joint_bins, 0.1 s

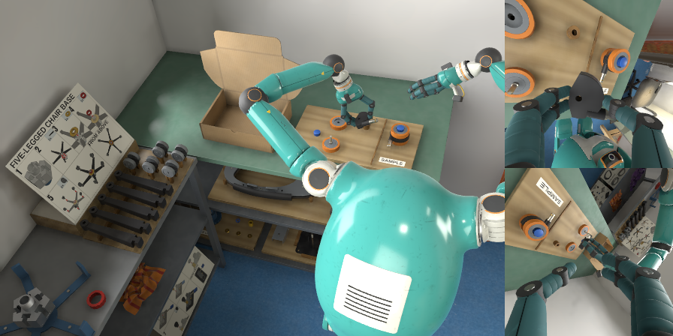R joints 119 50 -51 90 126 -70 -71, 472 86 286, -21 77 -61, -71 31 64, 36, tips 0 -27 146, 12 26 146, -12 26 147. L joints -17 117 57 111 -49 70 -37, 438 252 158, 5 -44 -90, 29 -86 43, 41, tips 0 26 144, 12 -32 147, -12 -33 147. Torso joints 338. Base. Camera -856 -173 1431, 55 39 -74, 46 -88 -12

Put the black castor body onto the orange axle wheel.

128 129 128 128 129 128 127 74 128 128 128 128 128 128 128 128 128 129 133 125 132 114 142 133 54 128 128 128 128 128 128 128 128 128 129 128 128 128
